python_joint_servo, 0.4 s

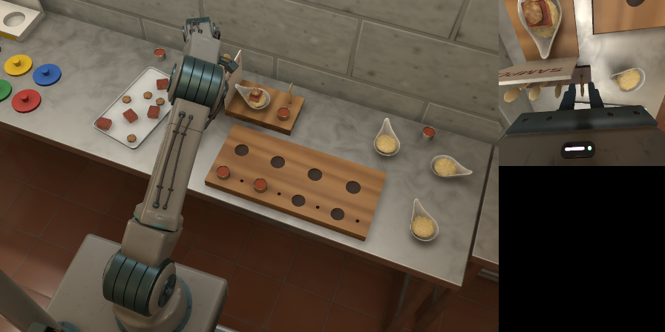R joints 3 54 25 75 -25 56 -60, 673 125 93, 1 0 -100, -100 6 -1, 24. Torso joints 554. Base. Camera -218 -333 1279, 50 19 -85, 33 -94 -1
arm.servo_j([0.053, 0.937, 0.444, 1.315, -0.438, 0.976, -1.040])
arm.gripper.move(0.024)
torso.move(0.554)
base.move(0.000, 0.000, 0.000)

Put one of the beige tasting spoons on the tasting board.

arm.servo_j([0.045, 0.975, 0.429, 1.321, -0.450, 0.930, -1.030])
